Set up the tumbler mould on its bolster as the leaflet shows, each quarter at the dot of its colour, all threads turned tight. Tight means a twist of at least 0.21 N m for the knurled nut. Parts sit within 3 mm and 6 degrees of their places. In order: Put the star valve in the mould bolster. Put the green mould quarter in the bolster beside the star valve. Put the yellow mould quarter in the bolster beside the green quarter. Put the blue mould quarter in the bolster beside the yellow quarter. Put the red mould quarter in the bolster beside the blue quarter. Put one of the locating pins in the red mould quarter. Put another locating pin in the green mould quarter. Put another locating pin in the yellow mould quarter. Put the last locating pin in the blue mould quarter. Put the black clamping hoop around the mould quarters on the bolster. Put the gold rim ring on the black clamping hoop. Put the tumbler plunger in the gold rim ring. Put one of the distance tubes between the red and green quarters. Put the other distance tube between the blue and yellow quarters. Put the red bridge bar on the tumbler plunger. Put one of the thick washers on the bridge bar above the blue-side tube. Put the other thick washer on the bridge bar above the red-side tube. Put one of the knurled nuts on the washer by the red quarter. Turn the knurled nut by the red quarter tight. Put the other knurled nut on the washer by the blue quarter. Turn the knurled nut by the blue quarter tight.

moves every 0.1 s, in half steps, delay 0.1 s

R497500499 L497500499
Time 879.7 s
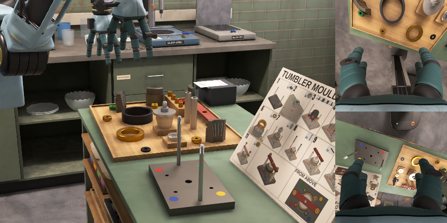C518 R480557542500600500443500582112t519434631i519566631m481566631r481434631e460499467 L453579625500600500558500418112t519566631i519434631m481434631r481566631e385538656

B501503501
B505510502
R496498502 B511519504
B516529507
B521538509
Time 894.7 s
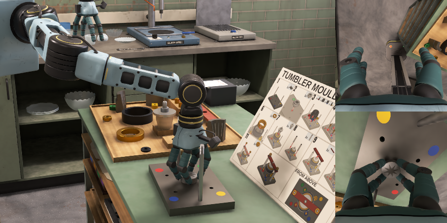C518 R517631520500600500427499432021t519482630i519519630m481519631r481481630e443558527 L427579719500600500567500426112t519566631i519434631m481434631r481566631e355538742

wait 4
R497500499t500509497i501484494m501483494r501516494
R497496499t500503499i500494498m500494498r500506498
R498474501t500499500i500501500m500501500r500499500
R498444501t500497500i500503500m500503500r500497500
R496402502t500495500i500505500m500505500r500495500
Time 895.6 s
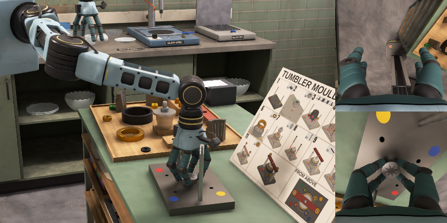C518 R517631520500600500427500432023t519481630i519520631m481520631r481480631e443558527 L427579719500600500567500426112t519566631i519434631m481434631r481566631e355538742

R496368502t499492500i500507500m500508500r500492500e486486493
R494344505t499493501e491486495
R491336513500496500500m500504500e496482497
R479352543500482500500r500498500e491484495
R465378581500466500500e488478493
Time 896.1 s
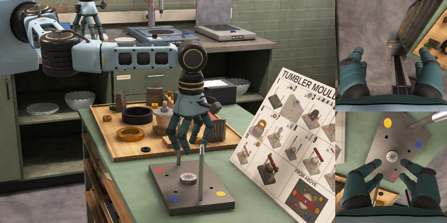C518 R517607521501600500427500431039t518472631i519527631m481528631r481472631e440555526 L426579719500600500567500426112t519566631i519434631m481434631r481566631e355538742

R451422616500452500500e477474489
R441464641501442502500e473472489
R434496655501436502500e479480492
R433514662501432502500e489488496
R432522665502432504500e503498501
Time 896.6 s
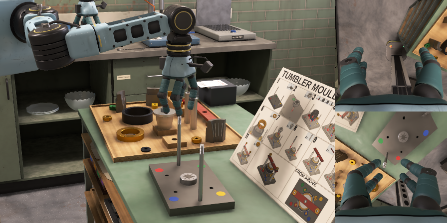C518 R509592542501600499451500413040t518472631i519528631m481528631r481472631e435551524 L426579719500600500567500426112t519566631i519434631m481434631r481566631e355538742

R432524665502432504500e515502504
R430524666504432503500e532502511
R430524666503432501500e549498519
R429524664503432501500e562498528
R429524664503432501500e578498538
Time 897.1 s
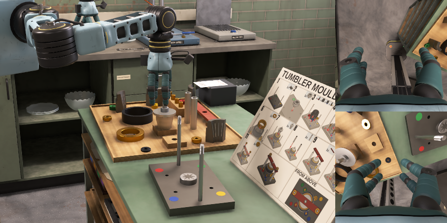C518 R497597574501600499494499400040t518472631i519528631m481528631r481472631e439550525 L427579719500600500567500426112t519566631i519434631m481434631r481566631e355538742

R431524663504432503500
R431524663502432504500
R432522665501430502500
R429524664503430501500
R430524666503432501500
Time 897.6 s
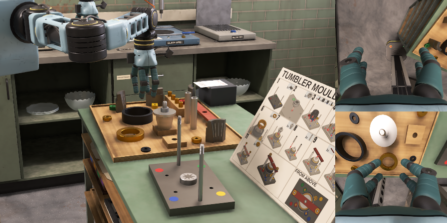C518 R485602606500600499539499408040t518472631i519528631m481528631r481472631e457549535 L427579719500600500567500426112t519566631i519434631m481434631r481566631e355538742

R429524664503432501500
R429522664503432501500e598504655
R429522664503432501500e582502665
R432524660503434501500e563500671
R435524652503436501500e544504667
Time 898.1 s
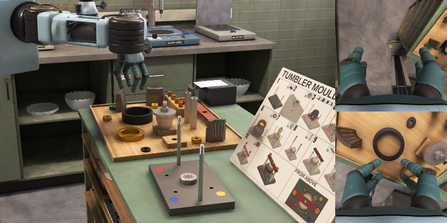C518 R473606638500600499576499435040t518472631i519528631m481528631r481472631e478550562 L427579719500600500567500426112t519566631i519434631m481434631r481566631e355538742

R442526634503444501500
R449526613503452501500
R462530582502464499500
R474530557502476499500
R484522532
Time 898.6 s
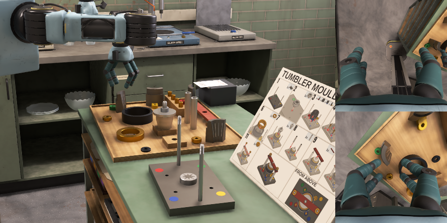C518 R463611663500600499594500466040t518472631i519528631m481528631r481472631e483551590 L426579719500600500567500426112t519566631i519434631m481434631r481566631e355538742

R492512515
hold
hold
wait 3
R499502498
R501502497
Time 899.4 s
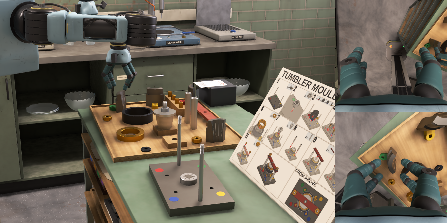C518 R461614667500600500596500472040t518472631i519528631m481528631r481472631e483553594 L426579719500600500567500426112t519566631i519434631m481434631r481566631e355538742

hold
hold
hold
R501514497500498500500
R502530499500496500500
R504540498
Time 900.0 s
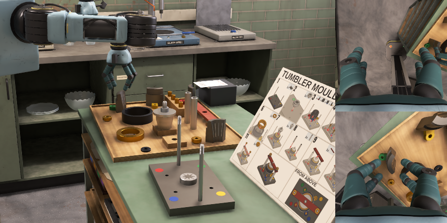C518 R461615667500600500596500472040t518472631i519528631m481528631r481472631e483553594 L426579719500600500567500426112t519566631i519434631m481434631r481566631e355538742

R502542499
R500532500
R497522499
R497512499
hold
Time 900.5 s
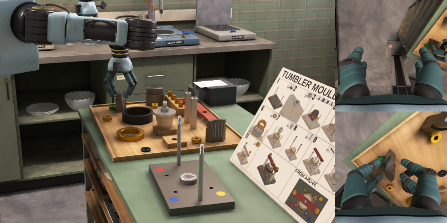C518 R462622667500600500596500473040t518472631i519528631m481528631r481472631e483556594 L426579719500600500567500426112t519566631i519434631m481434631r481566631e355538742

hold
hold
Rt500506500i500494500m500494500r500505500
R497498499500498500500t500512500i500488500m500488500r500511500
Rt500512500r500511500
Rt500512500i500488500m500488500r500511500
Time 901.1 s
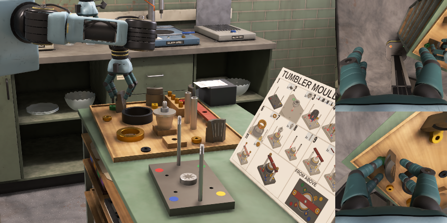C518 R462623667500600500596500473031t518477631i519524631m481524631r481475631e483556594 L426579719500600500567500426112t519566631i519434631m481434631r481566631e355538742

Rt500505500i500495500m500495500r500509500
Rt500501500i500495500m500495500r500504500
Rt500504498i500495498m500496498r500504498
R499500498t500511495i500486494m500487494r500512494
R499496498t500517493i500479490m500479490r500521490
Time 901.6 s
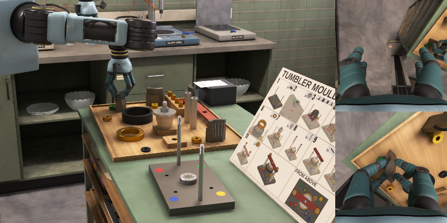C518 R462623667500600500597500474014t518485631i519515631m481514631r481484631e483556595 L426579719500600500567500426112t519566631i519434631m481434631r481566631e355538742

R500474496t500517492i500477488m500478489r500523489
R504444489502504499500i500478489
R514412465502514499500
R526388433500526500500i500477489r500521490
R543394395500540500500
